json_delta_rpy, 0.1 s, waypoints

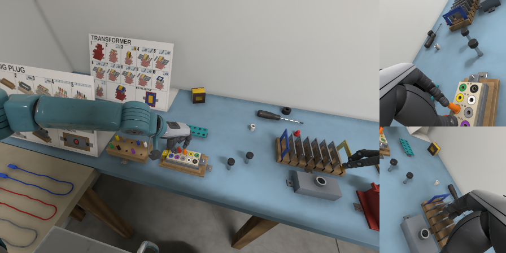R 383 -335 194, 1 -1 -100, 87 50 0, 96, tips 15 -12 123, 21 106 124, 4 106 125. L 441 140 89, 2 -1 -100, -77 64 -2, 9, tips 15 -30 124, 15 -64 125, 6 -44 74. Base. Head 15 48. Camera 120 20 577, 65 17 -74, 26 -97 0

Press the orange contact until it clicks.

{"right": {"position": {"x": 0.8, "y": 0.9, "z": -0.7}, "rotation": {"roll": 0.4, "pitch": 0.0, "yaw": -0.8}}, "left": {"position": {"x": -3.2, "y": 3.8, "z": -12.4}, "rotation": {"roll": 0.9, "pitch": 1.5, "yaw": -0.3}, "grip": 0.10, "thumb": {"thumb_x": -0.1, "thumb_y": -0.1, "thumb_z": 0.0}, "index": {"index_x": 0.0, "index_y": 0.8, "index_z": 0.2}, "middle": {"middle_x": 0.0, "middle_y": 0.1, "middle_z": -0.1}}, "base": {"forward": 0.1, "left": -0.6, "turn_left": 0.0}}
